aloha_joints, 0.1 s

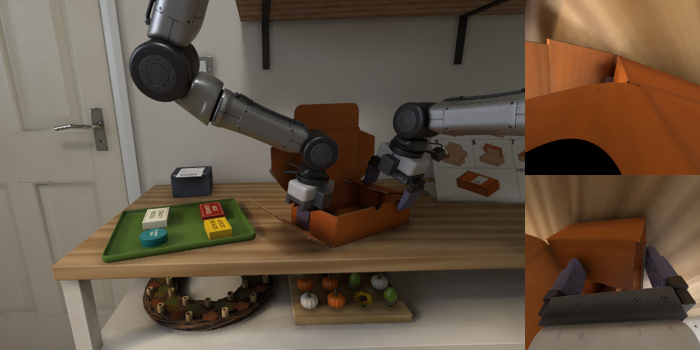R joints -23 0 -26 105 -9 -64 86, 261 -50 80, 31 16 -94, -82 -45 -35, 94. L joints 23 32 -94 97 15 -71 124, 235 143 18, 13 10 -99, 61 -80 -1, 3. Torso joints 682. Base. Camera -381 241 288, 97 0 -25, -1 -100 -3
[0.406, 0.554, -1.648, 1.685, 0.259, -1.232, 2.168, 0.03, -0.404, -0.008, -0.449, 1.835, -0.157, -1.117, 1.502, 1.00, 0.682, 0.000, 0.000, 0.000]

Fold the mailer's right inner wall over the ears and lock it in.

[0.409, 0.547, -1.651, 1.662, 0.277, -1.219, 2.150, 0.04, -0.336, -0.068, -0.448, 1.769, -0.188, -1.314, 1.500, 1.00, 0.681, 0.000, 0.000, 0.000]
